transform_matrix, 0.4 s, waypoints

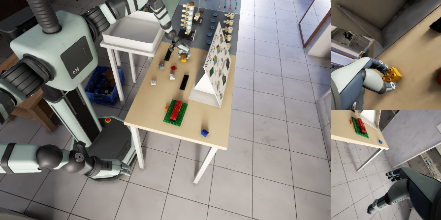R 453 -290 152, 0 -1 -100, 82 57 0, 81, tips 13 -10 103, 18 89 104, 3 90 105, -11 90 102. L 396 597 18, 0 1 -100, -89 -46 0, 27, tips 13 -19 104, 20 -58 105, 6 -58 105, -8 -34 54. Base. Camera 708 -436 908, -22 53 -82, 91 42 3
right matrix: -0.572 0.820 -0.001 0.453 0.820 0.572 -0.005 -0.290 -0.003 -0.004 -1.000 0.152; gripper: 0.081; thumb: 0.013 -0.010 0.103; index: 0.018 0.089 0.104; middle: 0.003 0.090 0.105; ring: -0.011 0.090 0.102
left matrix: 0.464 -0.886 -0.003 0.396 -0.886 -0.464 0.007 0.597 -0.007 -0.001 -1.000 0.018; gripper: 0.027; thumb: 0.013 -0.019 0.104; index: 0.020 -0.058 0.105; middle: 0.006 -0.058 0.105; ring: -0.008 -0.034 0.054
base: 0.000 0.000 0.000

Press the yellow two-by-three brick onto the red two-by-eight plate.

right matrix: -0.572 0.820 0.002 0.453 0.820 0.572 -0.004 -0.290 -0.005 -0.001 -1.000 0.152
left matrix: 0.455 -0.891 -0.002 0.401 -0.891 -0.455 0.009 0.580 -0.009 -0.003 -1.000 0.038; gripper: 0.012; thumb: 0.014 -0.039 0.099; index: 0.019 -0.047 0.102; middle: 0.005 -0.047 0.101; ring: -0.008 -0.034 0.051
base: 0.000 -0.001 0.000
